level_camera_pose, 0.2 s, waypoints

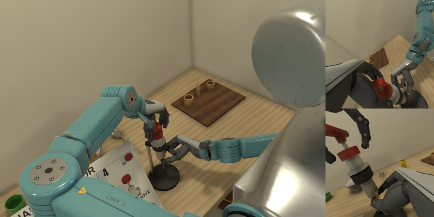R -71 751 629, -86 42 -28, -31 0 95, 4, tips 16 33 124, 16 59 125, 6 45 63. L -78 621 627, 0 100 -1, -52 0 -86, 53, tips 15 -13 124, 24 -81 126, 6 -80 126. Base. Camera 857, -6 65 76, 100 10 0
R482688407414542472469500595004t500500500i500500500m500500500 L480655407500600499448500414053t500500500i500500500m500500500 B500500500

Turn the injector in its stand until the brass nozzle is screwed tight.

R482687407414542472469500595000t503524491i505475489 L480656407500600499448500414053
